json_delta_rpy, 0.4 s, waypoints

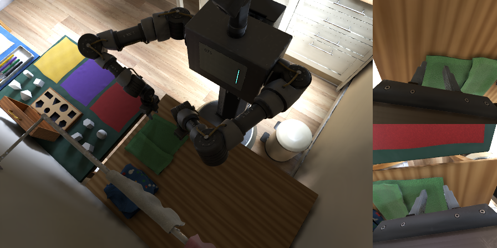R 373 -261 829, 12 8 -99, -99 -10 -12, 40. L 373 -45 830, 12 -8 -99, 99 -11 12, 40. Base. Camera 618 267 1949, -25 -28 -93, -60 79 -8

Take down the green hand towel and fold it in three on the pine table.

{"right": {"position": {"x": -13.6, "y": 5.5, "z": -3.7}, "rotation": {"roll": -4.6, "pitch": 3.5, "yaw": -7.0}}, "left": {"position": {"x": -15.0, "y": -7.1, "z": -3.8}, "rotation": {"roll": 4.3, "pitch": 3.4, "yaw": 6.8}}}
